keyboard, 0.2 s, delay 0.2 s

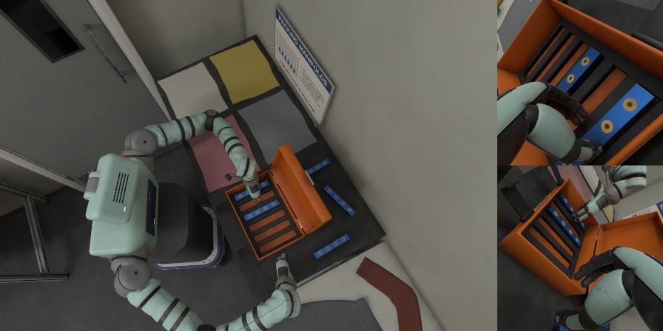R 52 1157 14, 25 97 5, -20 0 98, 44, tips 13 11 105, 18 68 105, 3 68 106. L -73 1269 324, -10 96 25, -43 -27 86, 32, tips 13 -16 104, 17 -61 106, 4 -61 105. Base. Camera 1319, -7 94 33, 100 7 0

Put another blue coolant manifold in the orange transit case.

R> x1 L> r20 z3 index 0 -2 0 middle 0 -2 0
